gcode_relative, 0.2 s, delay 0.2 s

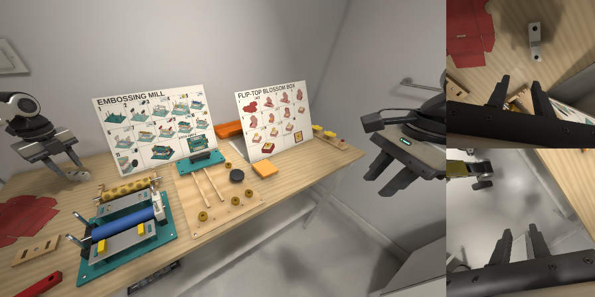R 332 -330 191, 0 0 -100, 100 -1 0, 31. L 473 498 97, 0 0 -100, 91 -42 0, 38. Base. Head 0 37. Camera 127 0 439, 80 0 -61, 0 -100 0

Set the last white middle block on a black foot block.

T2 G91 G1 X14.2 Y17.7 Z-13.2 A0.3 B0.1 C6.9 S38.2
